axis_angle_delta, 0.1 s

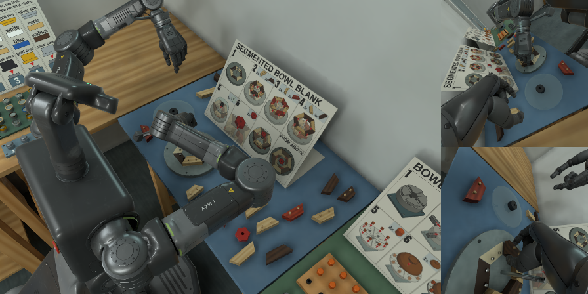R 398 127 41, 30 -17 -94, 51 86 1, 10, tips 16 29 124, 16 64 125, 7 45 63, -10 43 56, -22 41 51. L 486 344 164, 0 0 -100, 1 100 0, 22, tips 15 -21 124, 15 -72 125, 6 -44 74, -10 -40 66, -21 -39 60. Base. Camera 59 -530 931, 36 50 -79, 80 -59 -1

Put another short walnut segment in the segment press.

right position: -0.1 0.1 -0.3; rotation: -0.68 0.73 0.00 0.1; gripper: 0.0; thumb: 0.1 1.7 -0.5; index: 0.2 -1.7 -0.6; middle: 0.0 0.0 0.0; ring: 0.0 0.0 0.0; little: 0.0 0.0 0.0
left position: 0.0 0.0 0.0; gripper: 2.1; thumb: 0.0 0.0 0.0; index: 0.0 0.0 0.0; middle: 0.0 0.0 0.0; ring: 0.0 0.0 -0.1; little: 0.0 0.0 0.0
base: 0.0 0.0 0.0
